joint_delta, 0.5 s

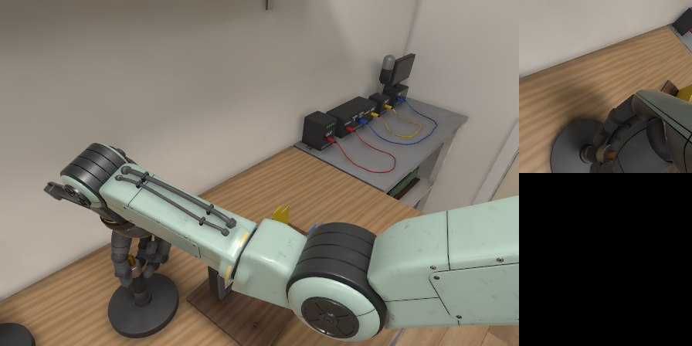R joints -11 44 58 -15 -101 88, 746 102 109, -5 37 -93, 17 -91 -37, 21, tips 20 34 148, 32 72 149, 9 77 150, -13 52 68. Torso joints 769. Base. Camera 336 297 641, 45 -67 -59, -82 -58 3

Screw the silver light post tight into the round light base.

R499523458517461710485t503528490i497487495m498483493r500500500 B500500500
